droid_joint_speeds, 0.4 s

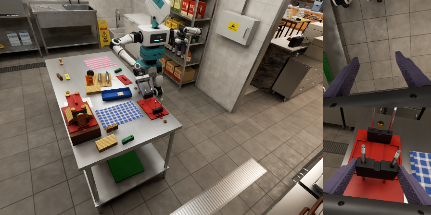R joints 98 63 -122 92 -142 27 69, 660 -401 99, 79 0 -61, 1 -100 0, 88. L joints 107 36 -81 112 111 -102 80, 373 125 266, 0 0 -100, -1 100 0, 80. Torso joints 398. Base. Camera 1758 -1066 1005, -62 47 -63, 54 84 10

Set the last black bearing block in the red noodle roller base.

[-0.42, -0.07, 0.21, -0.17, -0.41, -0.09, 0.30, 0.39, 0.00, 0.00, 0.00, 0.00, 0.00, 0.00, 0.00, 0.37, 0.000, 0.000, 0.000, 0.000]
